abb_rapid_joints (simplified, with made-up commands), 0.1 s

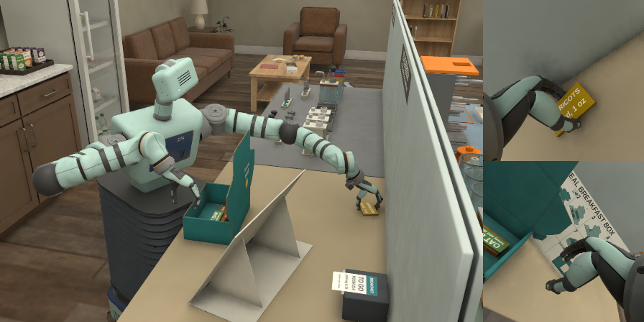R joints 81 87 -37 130 111 -89 69, 480 -202 192, 0 0 -100, 91 42 0, 52, tips 12 7 105, 18 72 105, 4 72 105. L joints 82 58 -61 55 74 -83 94, 721 437 12, 0 0 -100, -66 -75 0, 50, tips 12 -8 104, 18 -71 105, 3 -71 105. Torso joints 126. Base. Camera 1462 -932 878, -65 64 -41, 70 71 -1
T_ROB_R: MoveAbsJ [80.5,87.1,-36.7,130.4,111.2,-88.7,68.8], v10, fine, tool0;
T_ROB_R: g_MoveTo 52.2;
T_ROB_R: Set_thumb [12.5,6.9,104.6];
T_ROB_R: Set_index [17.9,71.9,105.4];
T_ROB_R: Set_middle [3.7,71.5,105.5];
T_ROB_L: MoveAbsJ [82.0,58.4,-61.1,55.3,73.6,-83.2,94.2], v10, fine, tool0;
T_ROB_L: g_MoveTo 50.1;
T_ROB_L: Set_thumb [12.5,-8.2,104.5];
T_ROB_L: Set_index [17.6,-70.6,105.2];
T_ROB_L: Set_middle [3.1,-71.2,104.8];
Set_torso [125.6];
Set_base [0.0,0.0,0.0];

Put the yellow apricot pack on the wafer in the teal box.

T_ROB_R: MoveAbsJ [80.5,87.3,-36.6,130.7,111.3,-88.6,68.8], v20, fine, tool0;
T_ROB_R: g_MoveTo 52.4;
T_ROB_R: Set_thumb [12.6,6.7,104.6];
T_ROB_R: Set_index [17.8,71.8,105.4];
T_ROB_R: Set_middle [3.8,71.7,105.5];
T_ROB_L: MoveAbsJ [83.4,60.3,-60.2,58.2,75.7,-87.3,95.4], v150, fine, tool0;
T_ROB_L: g_MoveTo 35.3;
T_ROB_L: Set_thumb [13.7,-26.7,102.4];
T_ROB_L: Set_index [17.6,-58.6,104.2];
T_ROB_L: Set_middle [3.2,-64.5,104.9];
Set_base [0.1,0.1,0.0];
